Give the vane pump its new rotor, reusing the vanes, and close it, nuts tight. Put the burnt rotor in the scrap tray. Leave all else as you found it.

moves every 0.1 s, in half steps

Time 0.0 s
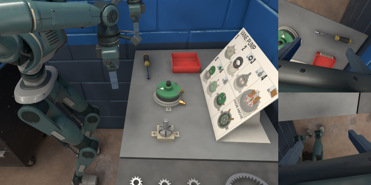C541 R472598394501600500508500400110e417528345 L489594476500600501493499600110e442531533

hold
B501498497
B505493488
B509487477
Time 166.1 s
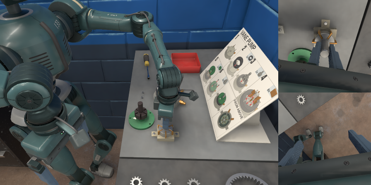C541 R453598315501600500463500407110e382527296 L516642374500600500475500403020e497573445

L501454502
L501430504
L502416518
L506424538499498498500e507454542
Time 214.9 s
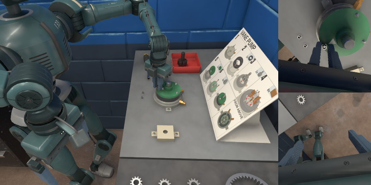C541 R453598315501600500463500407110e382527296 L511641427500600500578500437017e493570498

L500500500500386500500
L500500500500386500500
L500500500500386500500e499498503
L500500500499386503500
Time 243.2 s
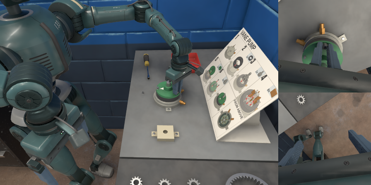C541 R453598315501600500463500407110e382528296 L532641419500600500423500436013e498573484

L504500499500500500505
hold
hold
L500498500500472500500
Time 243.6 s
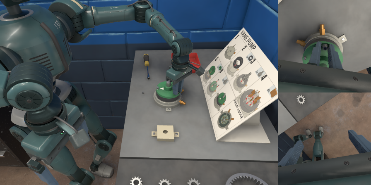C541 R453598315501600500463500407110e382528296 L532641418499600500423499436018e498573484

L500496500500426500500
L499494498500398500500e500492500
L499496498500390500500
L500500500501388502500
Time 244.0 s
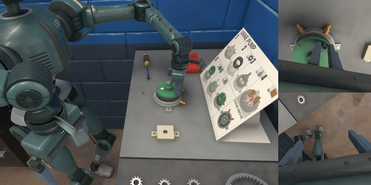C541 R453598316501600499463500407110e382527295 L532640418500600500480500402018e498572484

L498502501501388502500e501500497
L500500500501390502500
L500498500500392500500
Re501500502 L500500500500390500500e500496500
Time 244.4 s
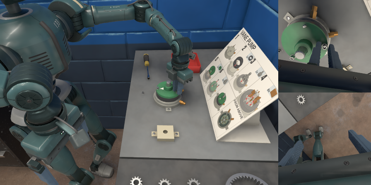C541 R453598315501600500463500407110e382527295 L532640418500600500560500420018e498573484

L500500500501388502500
L500500500501390502500
L500500500501390502500e500498500
L500500500498390501500
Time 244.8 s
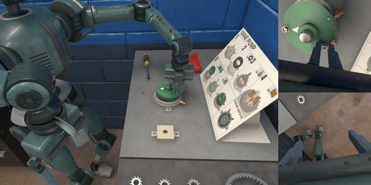C541 R453598315501600500463500407110e382527296 L532640418500600500600500492018e498572483

L500500500500390500500
L500500500501390502500e501496497
L500500500501390502500
L500498500500390500500
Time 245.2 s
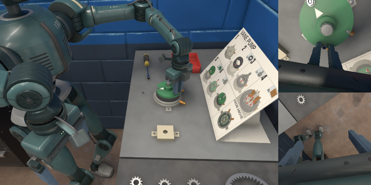C541 R453598315501600500463500407110e382527296 L532640418500600500572500569018e498572483

L500500500500390500500e500500500
L500500500499390503500
L500500500499390503500e502496499
L500502500501388502500
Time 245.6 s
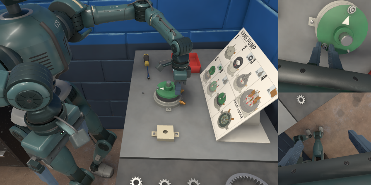C541 R453598316501600500463500407110e382527296 L532640418500600500497500600018e498572483

L499500498500390500500
L500500500500390500500e502496499
L500500500501390502500
L500500500501390502500
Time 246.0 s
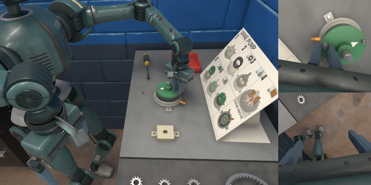C541 R453598316501600500463500407110e382527296 L532640418500600500423500564018e498571483

L500500500500390500500
L500500500500414500482e501496502
L500500500500460500500
L500500500500490500500
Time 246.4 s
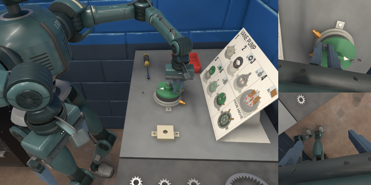C541 R453598316501600500463500407110e382527296 L532640418500600500400500509010e498571483

hold
hold
hold
L500500500500526500500
L500500500499570498500
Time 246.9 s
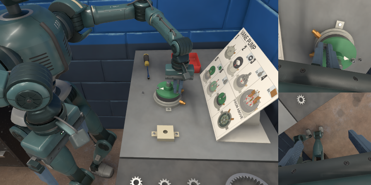C541 R453598315501600500463500407110e382527296 L532640418500600500401500517009e498571483

L500500500499600498500
L500500500500610500500e500500500
L500500500500610500500
L500500500499610498500e502494499
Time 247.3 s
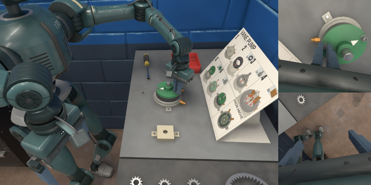C541 R453598315501600500463500407110e382527296 L532640418500600500443500582009e498572483

L500500500499610498500
L500500500499610498500
L500500500500610500500
L500500500500610500500e500498500
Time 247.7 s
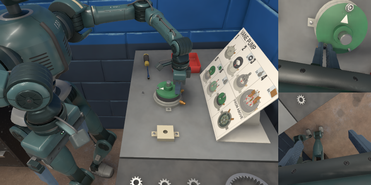C541 R453598315501600500463500407110e382527296 L532640418500600500524500597009e498572484

L500500500499612498500
L500500500499612498500
L500500500499610498500e502498499
L500500500499610498500
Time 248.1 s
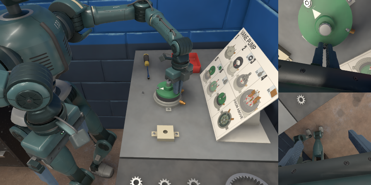C541 R453598316501600500463500407110e382527296 L532640418500600500589500546009e498572484

L500500500501610497500
L500500500501612497500
L500500500499612498500e500500500
L500500500499610498500
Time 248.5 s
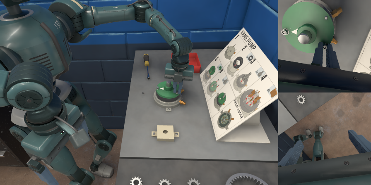C541 R453598316501600500463500407110e382527296 L532640418500600500593500464009e498573484

L500500500499610498500e502494499
L500500500499610498500
L500500500499610498500
L500500500499612498500
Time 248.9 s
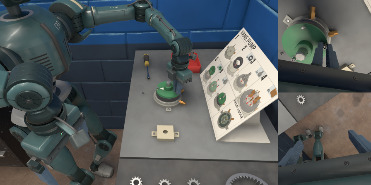C541 R453598315501600500463500407110e382528296 L532640418500600500536500407009e498573484

L500500500499610498500e501500497
L500500500499610498500
L500500500499612498500
L500500500499610498500e501498497
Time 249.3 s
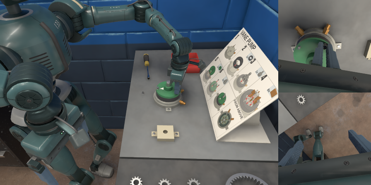C541 R453598316501600500463500407110e382527296 L532641418500600500453500412009e498573484

Re499504498 L500500500500584500500
L500500500500540500500
hold
hold
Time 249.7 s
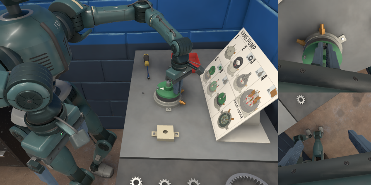C541 R453598315501600500463500407110e382528295 L532641418500600500423500436009e498573484

L500500500500500500500
L500500500500500500510
L500500500500500500508
hold
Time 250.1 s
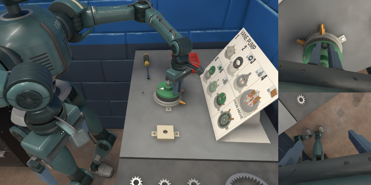C541 R453598315501600500463500407110e382528295 L532641418500600500423500436018e498573484

hold
L500500500500474500500
L500500500500428500500e501494497
L500500500501396502500
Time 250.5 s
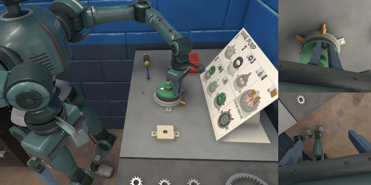C541 R453598315501600500463500407110e382527295 L532641418500600500442500418017e498573484

L500500500501388502500
Re501500502 L500502500500386500500e500498500
L500500500500386500500
L500498500501386502500
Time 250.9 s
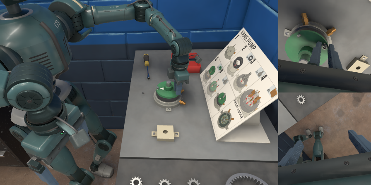C541 R453598316501600500463500407110e382527295 L532641418500600500525500403017e498572484

L500500500501386502500e500498500
L500500500500384500500
L500500500500386500500
L500500500499386503500e502494499
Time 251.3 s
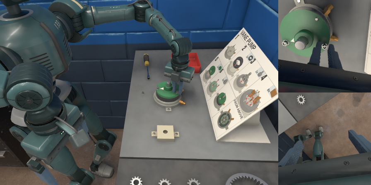C541 R453598315501600500463500407110e382527296 L532640418500600500590500457017e498573484

L500500500501386502500
L502498499500386500500
L500500500500386500500
L500500500499386503500
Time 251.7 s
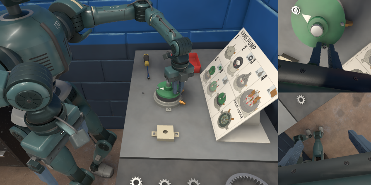C541 R453598315501600500463500407110e382528296 L532640418501600500591499541017e498572484

L500500500499386503500e501498497
L500500500501386502500
L500500500501386502500
L500502500501386502500e500498500
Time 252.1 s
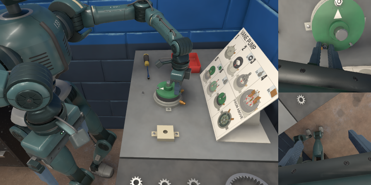C541 R453598315501600500463500407110e382527295 L532640418500600500527500596017e498572483

L500500500500386500500
L500498500500386500500
L500500500501386502500e500496500
L500500500501384502500
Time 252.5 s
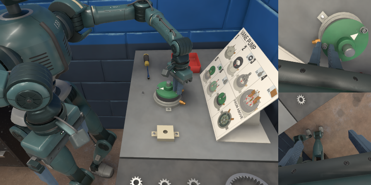C541 R453598316501600500463500407110e382527296 L532641418500600500444500583017e498572483

L499500498500386500500
L500502500500412500483
L500500500500458500500
hold
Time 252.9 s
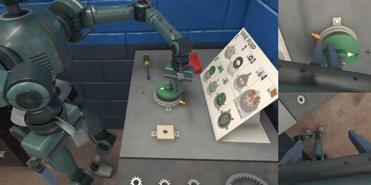C541 R453598316501600500463500407110e382527296 L532641418500600500406500534010e498572483

hold
hold
hold
L500500500500526500500e501490502
L500500500500572500500
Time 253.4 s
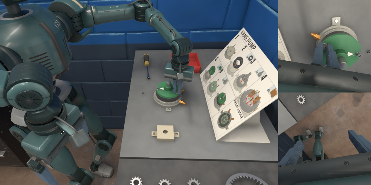C541 R453598316501600500463500407110e382527296 L532641418500600500409500542009e498571483

L500500500499604498500
L500500500499612498500
L500500500500614500500e500498500
L500500500500614500500
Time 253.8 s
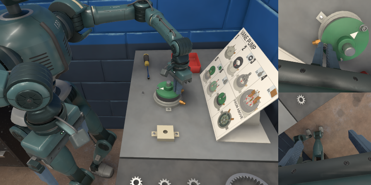C541 R453598316501600500463500407110e382527296 L532641418500600500469500595009e498572483

L500500500499614498500
L500500500499614498500e502496499
L500500500499614498500
L500500500500614500500
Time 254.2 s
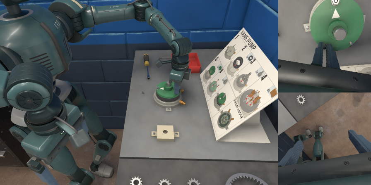C541 R453598315501600500463500407110e382528296 L532641418500600500552500585009e498572483

L500500500500616500500
L500500500499616498500e502496499
L500500500499614498500
L500500500499614498500
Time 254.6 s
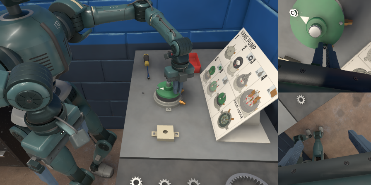C541 R453598315501600500463500407110e382528296 L532641418500600500599500514009e498572483

L500500500499614498500
L500500500499614498500e500500500
L500500500499614498500
L500500500499614498500
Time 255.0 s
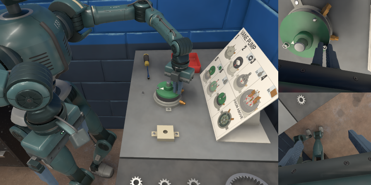C541 R453598316501600500463500407110e382527296 L532641418500600500574500433009e498573484

L500500500501614497500e500496500
L500500500499614498500
L500500500499614498500
L500500500499614498500e500500500
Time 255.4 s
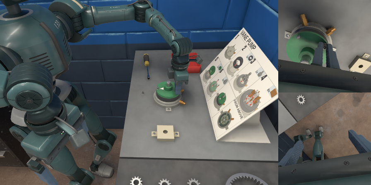C541 R453598315501600500463500407110e382527296 L532641418500600500497500400009e498573484

L500500500499614498500
L500500500499614498500
L500500500500588500500e501498497
L500500500500542500500
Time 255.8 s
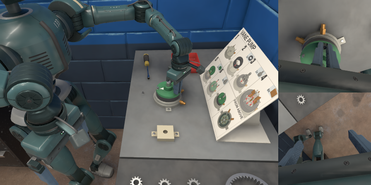C541 R453598316501600500463500407110e382527295 L532641418500600500427500432009e498573483

hold
L500500500500502500500
hold
hold
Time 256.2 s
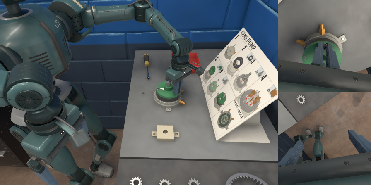C541 R453598315501600500463500407110e382527295 L532641418500600500423500436009e498572483

L500500500500500500510
L500500500500500500508
hold
hold
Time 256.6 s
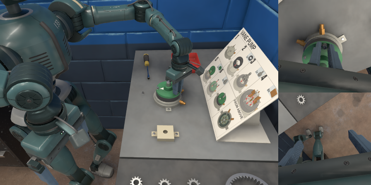C541 R453598315501600500463500407110e382527295 L532641418500600500423500436017e498572483

L500500500500474500500
L500500500500430500500
L500500500501400502500
L500500500501392502500e500496500
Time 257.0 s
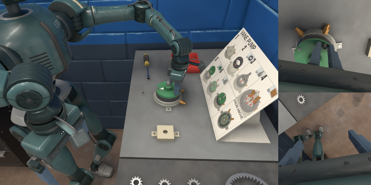C541 R453598316501600500463500407110e382527295 L532641418500600500469500405017e498573484

L500500500500392500500
L500498500500390500500
L500500500501390502500e500494500
L500500500501390502500
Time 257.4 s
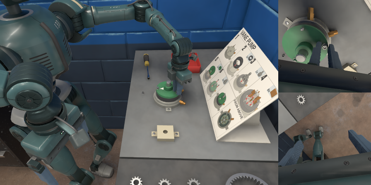C541 R453598316501600500463500407110e382527296 L532641418500600500550500413017e498572483

L502500499500390500500
L500500500500390500500
L500500500501390502500e500496500
L500500500501390502500
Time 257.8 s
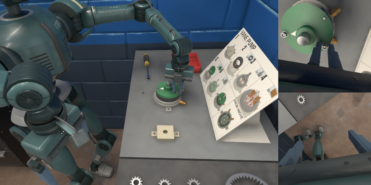C541 R453598316501600500463500407110e382528296 L532641418500600500598500479017e498572483

L500500500500392500500
L500500500500392500500
L500500500499390503500e500498500
L500500500499390503500
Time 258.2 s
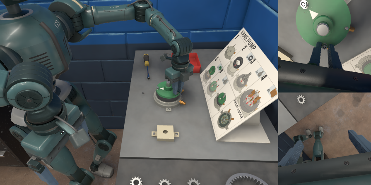C541 R453597316501600499463500407110e382527296 L532641418500600500581500558017e498572483

L500500500500390500500
L500500500500390500500e502496499
L500500500501390502500
L500500500501390502500
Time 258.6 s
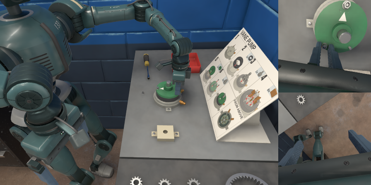C541 R453598315501600500463500407110e382528296 L532641418500600500511500599017e498572483

L498500501501416502483
L500500500500460500500
hold
L500500500
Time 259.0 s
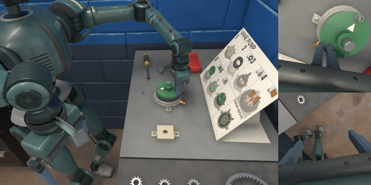C541 R453598315501600500463500407110e382528296 L532641418500600501482500598009e498572483

L500500500500526500500e500494500
L500500500500572500500
L500500500499604498500
L500500500499612498500e501498502
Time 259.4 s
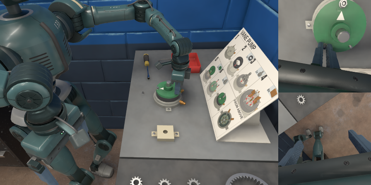C541 R453598316501600500463500407110e382527296 L532641418500600500539500592009e498572483

L500500500500614500500
L500500500500614500500
L500500500499614498500e500502500
L500500500499612498500
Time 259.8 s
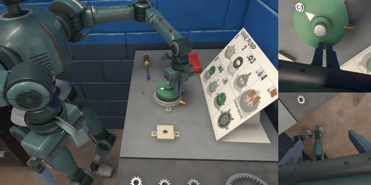C541 R453597316501600500463500407110e382527296 L532641418500600500595500530009e498572483

L500500500499612498500e502494499
L500500500499612498500
L500500500499614498500
L500500500499614498500
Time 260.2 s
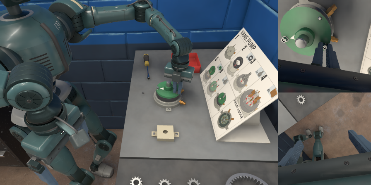C541 R453598315501600500463500407110e382528296 L532641418500600500585500447009e498573484

L500500500499612498500e501498497
L500500500501612497500
L500500500501614497500
L500500500499614498500e501500497
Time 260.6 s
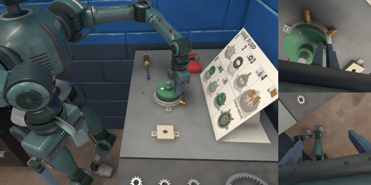C541 R453598316501600500463500407110e382527296 L532641418500600500515500401009e498573483

Re499504498 L500500500499614498500
L500500500499612498500
L500500500500588500500e500500500
L500500500500542500500
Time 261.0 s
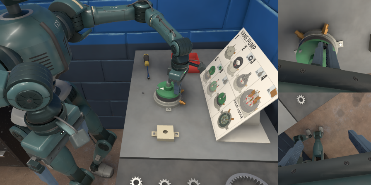C541 R453598315501600500463500407110e382528295 L532641418500600500447500415009e498573484

hold
hold
hold
L500500500500500500510
L500500500500500500509
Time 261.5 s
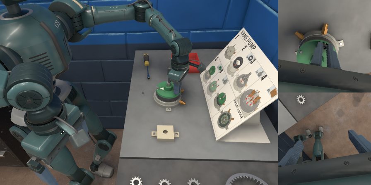C541 R453598315501600500463500407110e382528295 L532641418500600500446500416016e498573484

hold
hold
L500488500
L500468500
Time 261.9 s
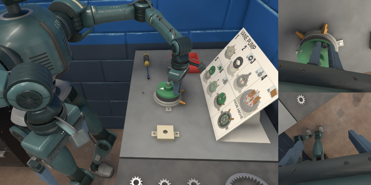C541 R453598315501600500463500407110e382528295 L532639418500600500446500416018e498572484

L498450501500496500500
L495442504500488500500
L484454510500472500500
L469476515501450502500e492480524
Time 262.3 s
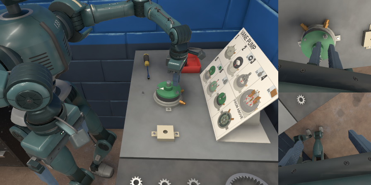C541 R453598315501600500463500407110e382528295 L529629419500600500460500408018e497568486

L459494521501426502500
L448500527501406502500
L439500531500394500500
L438500533500390500500e481494547
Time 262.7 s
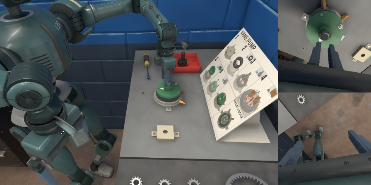C541 R453598316501600500463500407110e382528295 L517628426501600500531500405018e494567495

L438504533499388503500e479496548
L437510532499386503500e480502539
L437530532501388502500e481510537
L440554533501390502500e482520532
